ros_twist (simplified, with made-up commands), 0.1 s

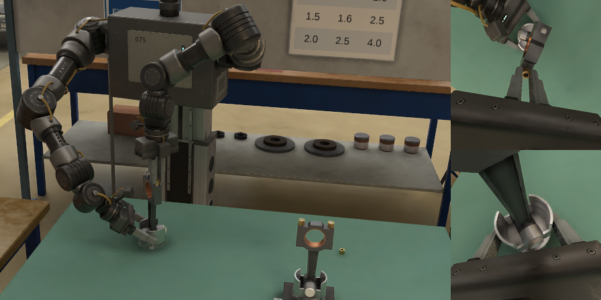R 452 98 33, -35 74 -57, 90 43 0, 80. L 475 126 222, 0 0 -100, -79 61 0, 13. Camera 1977 725 969, -89 -24 -38, -28 96 4

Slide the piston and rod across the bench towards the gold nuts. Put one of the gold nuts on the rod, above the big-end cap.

right_twist: {linear: {x: 0.000, y: 0.000, z: 0.000}, angular: {x: 0.00, y: 0.00, z: 0.00}}
right_gripper: {position: 0.066}
left_twist: {linear: {x: 0.000, y: 0.000, z: 0.000}, angular: {x: -0.01, y: -0.02, z: -1.05}}
left_gripper: {position: 0.000}
